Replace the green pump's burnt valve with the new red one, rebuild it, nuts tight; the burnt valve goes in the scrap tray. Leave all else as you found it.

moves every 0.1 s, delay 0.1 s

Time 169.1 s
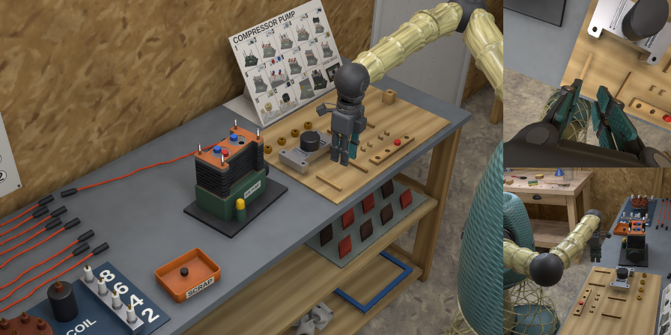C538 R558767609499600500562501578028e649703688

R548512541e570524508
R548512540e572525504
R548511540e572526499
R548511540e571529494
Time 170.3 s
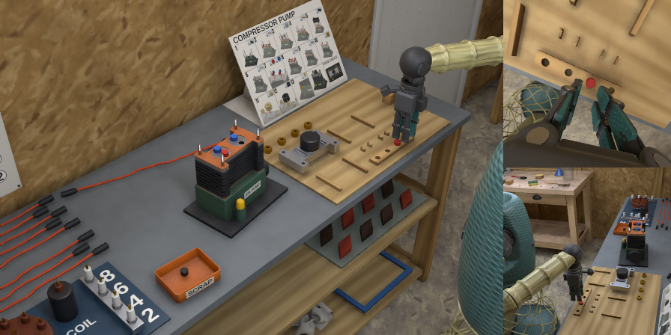C538 R605778649499600500562501578028e720730685

R499505502
R499509503
R499511502
R500510500
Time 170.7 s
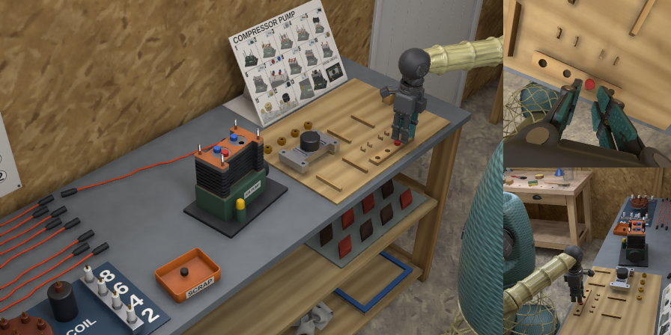C538 R604780650500600500562501578028e720730685

R500510499
R500510499
R500507500
R500503500500500500472
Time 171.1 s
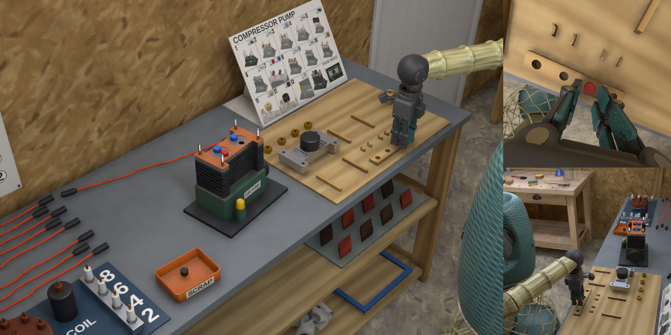C538 R604785650500600500562501578028e720731685

hold
hold
hold
hold
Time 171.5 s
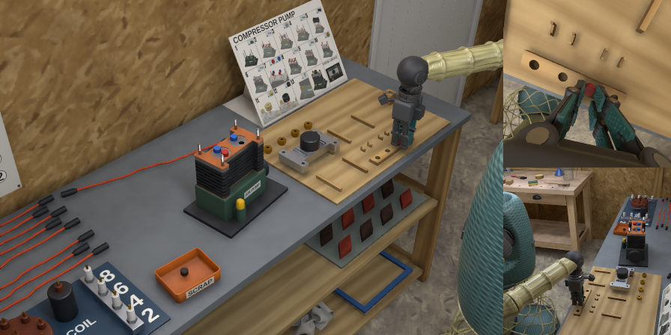C538 R604785650499600500562501578018e720731685

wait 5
R500488499
R499477498
R496473497
R490474495
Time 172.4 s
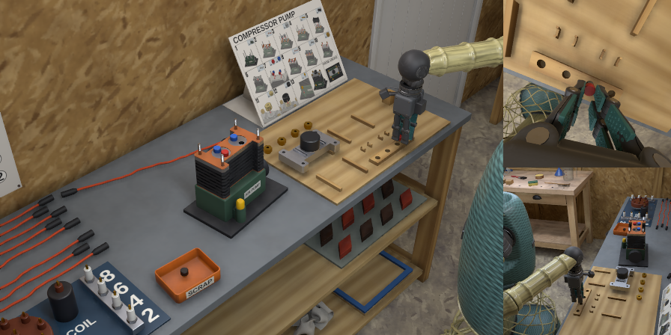C538 R604779649499600500562501578018e720730685

R479477491
R469480485
R459480480e448474512
R452478478e439473510
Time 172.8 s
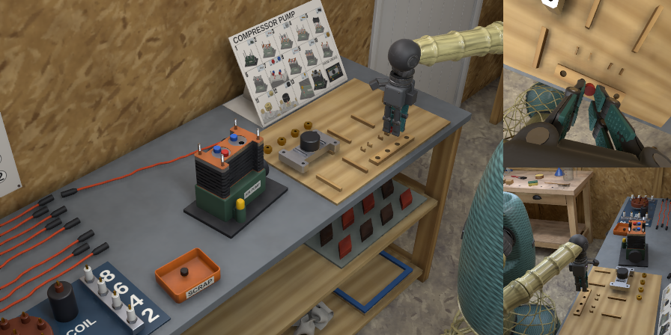C538 R594769644500600500562500578018e708723688

R450477476500500500500
R450476476
R450476476
R450477476e441475495
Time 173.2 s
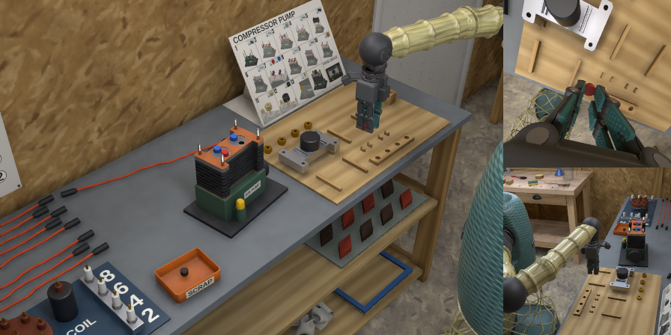C538 R572759634501600500562500578018e681710691

R450477476e443477492
R450477476e445477489
R450477476e446478486
R450477476e447479483
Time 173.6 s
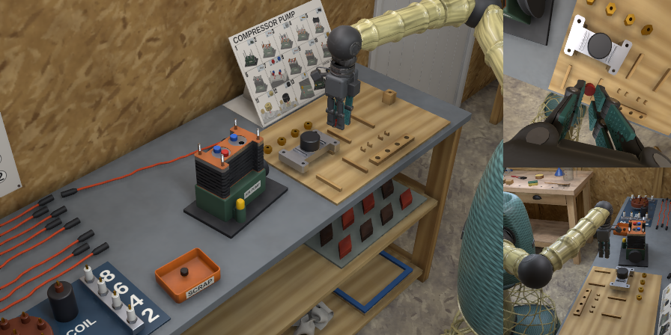C538 R550749624501600500562500578018e655699688

R450477477e449481481
R450477477e451482479
R450477476e451484476
R450477476e453485474
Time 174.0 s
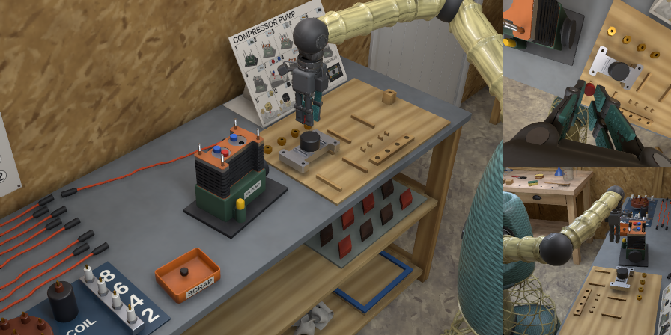C538 R528739613501600499562500578018e632690679

R450478477e454486472
R450480477e455487470
R450483477e455490468
R452487478501500501500e459493469
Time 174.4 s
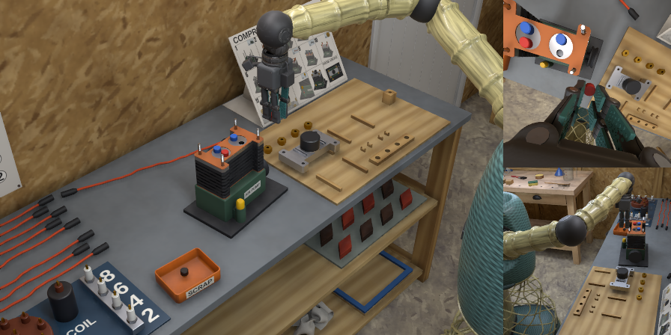C538 R506729602501600499562500578018e610683666

R462495482e468497475
R473503488e478501483
R484508494
R492512498
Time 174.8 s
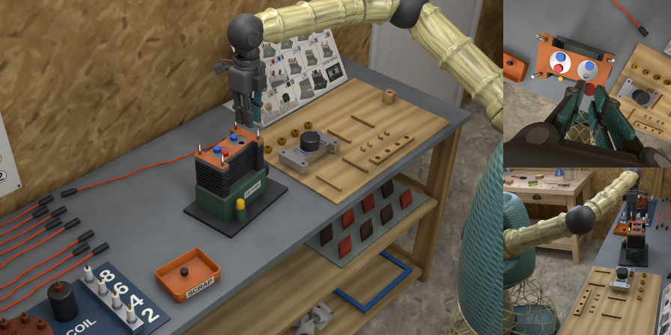C538 R490728595501600500562499578018e595682655

R497514499
R499515500
R500515500
R500515500e499509504
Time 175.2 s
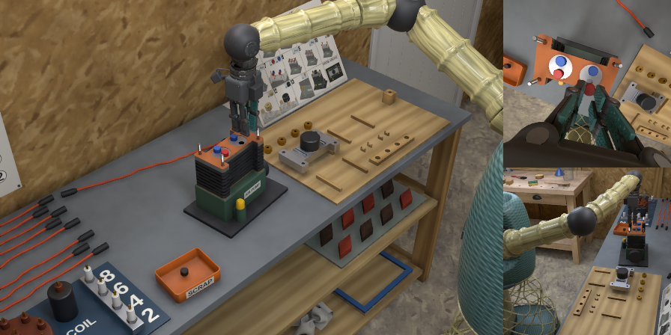C538 R489735595500600500562500578018e593684654

R500514500
R500513500
R501508499
hold
